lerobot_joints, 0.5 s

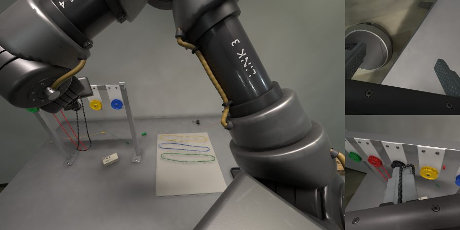R joints 142 -1 -122 111 -72 -17 28, 610 -89 428, 86 -16 -48, -18 -98 0, 3. L joints 135 46 -130 123 -70 22 -130, 439 341 255, 0 0 -100, 94 -34 0, 110. Torso joints 729. Base. Camera 114 -57 639, 60 -53 -60, -67 -75 0
{"right_j1.pos": 141.5, "right_j2.pos": -0.6, "right_j3.pos": -122.0, "right_j4.pos": 111.1, "right_j5.pos": -72.0, "right_j6.pos": -16.8, "right_j7.pos": 27.6, "right_grip.pos": 2, "left_j1.pos": 134.7, "left_j2.pos": 46.0, "left_j3.pos": -129.6, "left_j4.pos": 122.6, "left_j5.pos": -69.9, "left_j6.pos": 22.3, "left_j7.pos": -130.1, "left_grip.pos": 100, "t1.pos": 728.5, "forward.pos": 0.0, "left.pos": 0.0, "turn_left.pos": 0.0}

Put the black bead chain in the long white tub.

{"right_j1.pos": 149.7, "right_j2.pos": 14.9, "right_j3.pos": -118.9, "right_j4.pos": 126.7, "right_j5.pos": -71.7, "right_j6.pos": -6.3, "right_j7.pos": 25.4, "right_grip.pos": 0, "left_j1.pos": 134.7, "left_j2.pos": 45.9, "left_j3.pos": -129.6, "left_j4.pos": 122.6, "left_j5.pos": -69.9, "left_j6.pos": 22.2, "left_j7.pos": -130.1, "left_grip.pos": 100, "t1.pos": 728.7, "forward.pos": 0.0, "left.pos": 0.0, "turn_left.pos": 0.0}
